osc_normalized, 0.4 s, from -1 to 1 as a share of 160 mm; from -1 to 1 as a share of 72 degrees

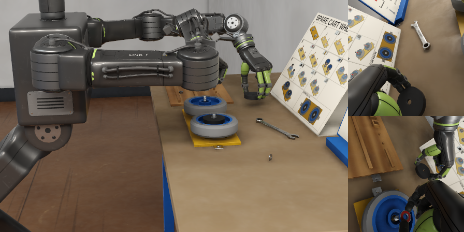R 428 99 73, -11 -6 -99, 78 61 -12, 8, tips 17 30 107, 18 62 108, 6 45 63, -10 43 56, -22 41 51. L 591 195 35, 0 -1 -100, -50 87 0, 51, tips 15 -14 125, 24 -80 125, 6 -80 125, -10 -43 56, -22 -42 51. Base. Camera 200 -1458 508, 8 95 -31, 100 -9 -2

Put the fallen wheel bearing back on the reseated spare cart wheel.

[0.000, 0.003, -0.011, 0.000, 0.000, 0.000, 1.00, 0.000, 0.000, 0.000, 0.000, 0.000, 0.000, 0.000, 0.000, 0.000, 0.000, 0.000, 0.000, 0.000, 0.000, 0.000, 0.001, -0.004, 0.000, 0.000, 0.000, 0.000, 0.23, 0.000, 0.000, 0.000, 0.000, 0.000, 0.000, 0.000, 0.000, 0.000, 0.000, 0.000, 0.000, 0.000, 0.000, 0.000, 0.000, 0.000, 0.000]
